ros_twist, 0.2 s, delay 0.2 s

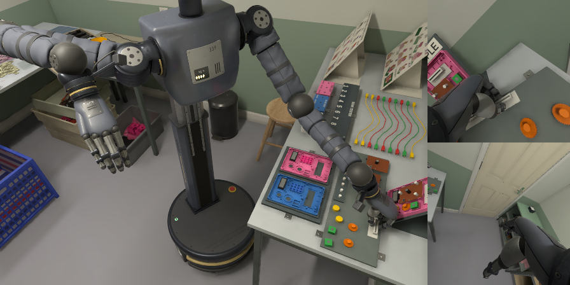R 330 -370 1266, 0 0 -100, 100 0 0, 96, tips 15 -12 123, 21 106 124, 4 106 125, -13 107 122, -28 104 102. L 687 287 825, 0 0 -100, -85 -53 0, 1, tips 15 -36 125, 16 -60 126, 7 -44 74, -10 -40 66, -21 -39 59. Base. Camera 900 -399 1740, -65 33 -68, 51 86 -7

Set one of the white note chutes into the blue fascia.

right_twist: {linear: {x: 0.000, y: 0.000, z: 0.000}, angular: {x: 0.00, y: 0.00, z: 0.00}}
right_gripper: {position: 0.096}
right_thumb: {thumb_x: 0.000, thumb_y: 0.000, thumb_z: 0.000}
right_index: {index_x: 0.000, index_y: 0.000, index_z: 0.000}
right_middle: {middle_x: 0.000, middle_y: 0.000, middle_z: 0.000}
right_ring: {ring_x: 0.000, ring_y: 0.000, ring_z: 0.000}
right_little: {little_x: 0.000, little_y: 0.000, little_z: 0.000}
left_twist: {linear: {x: -0.031, y: -0.015, z: 0.089}, angular: {x: 0.03, y: -0.03, z: 0.00}}
left_gripper: {position: 0.000}
left_thumb: {thumb_x: 0.000, thumb_y: 0.000, thumb_z: 0.000}
left_index: {index_x: 0.000, index_y: 0.000, index_z: 0.000}
left_middle: {middle_x: 0.000, middle_y: 0.000, middle_z: -0.006}
left_ring: {ring_x: 0.000, ring_y: -0.002, ring_z: -0.006}
left_little: {little_x: -0.002, little_y: -0.005, little_z: -0.007}
cmd_vel: {linear: {x: 0.000, y: 0.000}, angular: {z: 0.00}}
